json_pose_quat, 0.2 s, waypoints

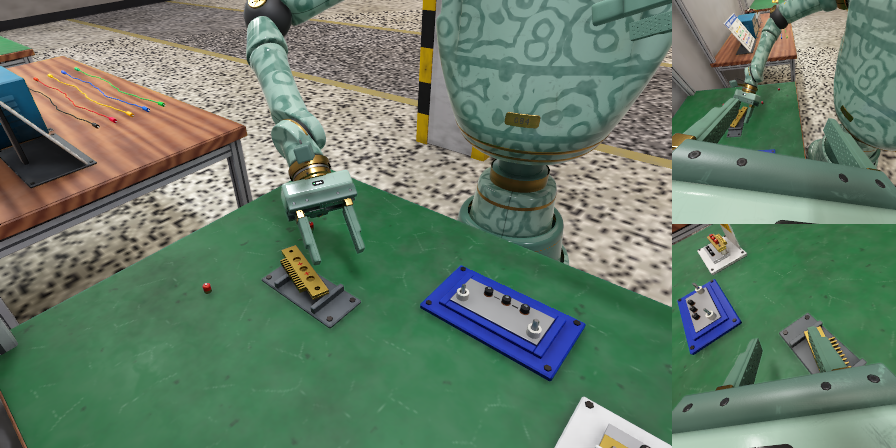R 526 -190 68, 55 62 -56, 74 -67 0, 60. L 376 107 375, -22 -89 -40, -89 35 -30, 110. Camera 977 81 489, -70 -42 -58, -47 88 -6
{"right": {"position": [0.526, -0.190, 0.068], "rotation": [0.192, -0.807, -0.358, -0.428], "gripper": 0.060}, "left": {"position": [0.376, 0.107, 0.375], "rotation": [0.371, 0.398, -0.735, 0.406], "gripper": 0.110}}

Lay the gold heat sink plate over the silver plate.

{"right": {"position": [0.530, -0.211, 0.067], "rotation": [0.196, -0.801, -0.374, -0.423]}}
